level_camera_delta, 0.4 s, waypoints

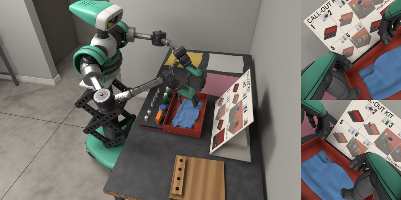R 162 851 1023, 3 99 12, 99 -1 -12, 57, tips 15 11 125, 21 83 125, 4 84 126, -13 84 122, -27 85 110. L 219 850 1163, -2 99 -12, -89 4 45, 54, tips 15 -14 124, 21 -82 126, 4 -83 125, -12 -84 122, -27 -82 111. Base. Camera 975, -3 63 78, 100 5 0

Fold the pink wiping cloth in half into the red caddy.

R533461623496507501501t500499500i500501500m500500500r500500500l500501500 L539463653504507501503t500503500i500500500m500500500r500500500l499496498 B500500500
